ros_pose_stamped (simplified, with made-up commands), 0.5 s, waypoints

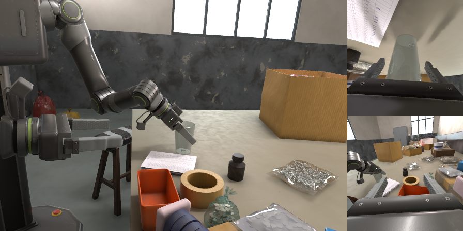R 662 48 189, 34 94 -7, 94 -34 0, 91. L 564 417 63, 35 61 -71, -86 50 0, 100. Camera 1058 -197 365, -65 71 -29, 73 68 5
right_pose: {position: {x: 0.6625, y: 0.0480, z: 0.1889}, orientation: {x: -0.600, y: -0.420, z: -0.557, w: 0.391}}
right_gripper: {position: 0.0910}
left_pose: {position: {x: 0.5635, y: 0.4172, z: 0.0628}, orientation: {x: -0.461, y: 0.802, z: 0.190, w: 0.330}}
left_gripper: {position: 0.1004}

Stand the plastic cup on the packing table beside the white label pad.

right_pose: {position: {x: 0.6625, y: 0.0480, z: 0.1889}, orientation: {x: -0.597, y: -0.421, z: -0.560, w: 0.390}}
left_pose: {position: {x: 0.5485, y: 0.3894, z: 0.1028}, orientation: {x: -0.455, y: 0.804, z: 0.186, w: 0.334}}
